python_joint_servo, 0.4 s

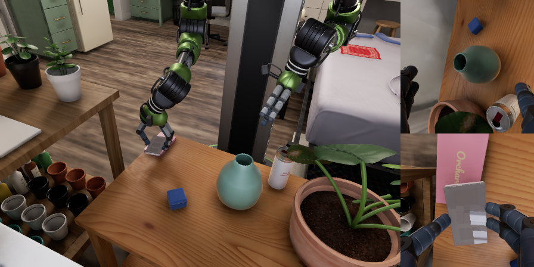R joints -15 -14 99 -40 -87 -84, 367 -216 684, 1 1 -100, -21 98 0, 45, tips 0 -30 145, 12 32 146, -12 32 147. L joints -12 -35 140 14 -100 9, 327 126 867, 66 -25 -71, -75 -9 -66, 126, tips 0 75 145, 12 -74 147, -12 -74 147. Torso joints 609. Camera 959 180 1265, -74 -29 -61, -39 92 4
right.servo_j([-0.263, -0.252, 1.726, -0.695, -1.524, -1.463])
right.gripper.move(0.045)
right.move_thumb(0.000, -0.030, 0.145)
right.move_index(0.012, 0.032, 0.146)
right.move_middle(-0.012, 0.032, 0.147)
left.servo_j([-0.208, -0.615, 2.439, 0.249, -1.737, 0.162])
left.gripper.move(0.126)
left.move_thumb(0.000, 0.075, 0.145)
left.move_index(0.012, -0.074, 0.147)
left.move_middle(-0.012, -0.074, 0.147)
torso.move(0.609)

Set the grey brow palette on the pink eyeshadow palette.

right.servo_j([-0.250, -0.341, 1.753, -0.669, -1.615, -1.261])
right.gripper.move(0.030)
right.move_thumb(0.000, -0.015, 0.141)
right.move_index(0.012, 0.019, 0.144)
right.move_middle(-0.012, 0.018, 0.144)
